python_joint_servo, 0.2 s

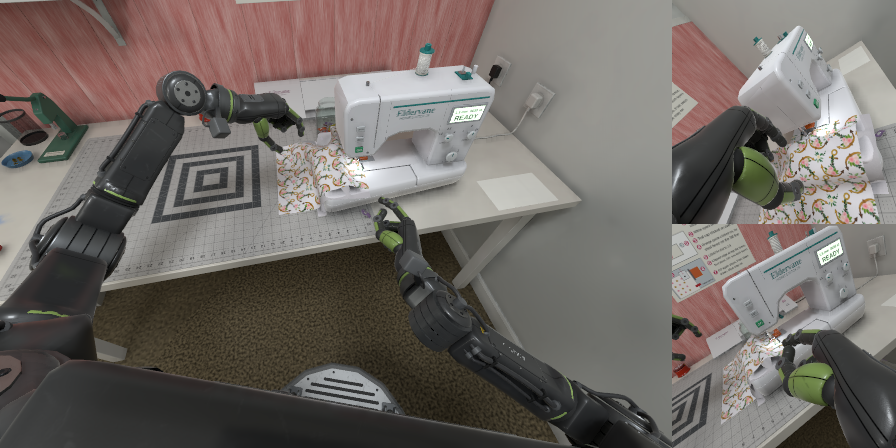R joints 16 33 -57 135 -26 -62 124, 406 -9 158, 48 78 -40, 87 -47 14, 0, tips 32 78 95, 29 110 121, 5 40 64, -10 37 59, -22 37 55. L joints 51 42 -30 90 82 -63 -26, 580 191 221, 24 -28 -93, -59 71 -37, 29, tips 15 -16 125, 15 -77 126, 6 -43 74, -10 -40 66, -21 -39 59. Torso joints 369. Base. Head 8 53. Camera 88 9 580, 60 9 -80, 15 -99 0
right.servo_j([0.273, 0.570, -0.993, 2.361, -0.449, -1.078, 2.159])
right.gripper.move(0.000)
right.move_thumb(0.032, 0.078, 0.095)
right.move_index(0.029, 0.110, 0.121)
right.move_middle(0.005, 0.040, 0.064)
right.move_ring(-0.010, 0.037, 0.059)
right.move_little(-0.022, 0.037, 0.055)
left.servo_j([0.883, 0.736, -0.519, 1.567, 1.438, -1.108, -0.451])
left.gripper.move(0.029)
left.move_thumb(0.015, -0.016, 0.125)
left.move_index(0.015, -0.077, 0.126)
left.move_middle(0.006, -0.043, 0.074)
left.move_ring(-0.010, -0.040, 0.066)
left.move_little(-0.021, -0.039, 0.059)
torso.move(0.369)
base.move(0.000, 0.000, 0.000)
head.move(0.147, 0.928)

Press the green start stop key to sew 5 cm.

right.servo_j([0.278, 0.568, -0.991, 2.353, -0.442, -1.075, 2.159])
right.move_index(0.029, 0.110, 0.122)
left.servo_j([0.886, 0.730, -0.521, 1.552, 1.440, -1.108, -0.459])
left.move_thumb(0.015, -0.016, 0.124)
left.move_middle(0.006, -0.043, 0.075)
base.move(-0.012, -0.005, 0.000)
head.move(0.145, 0.927)
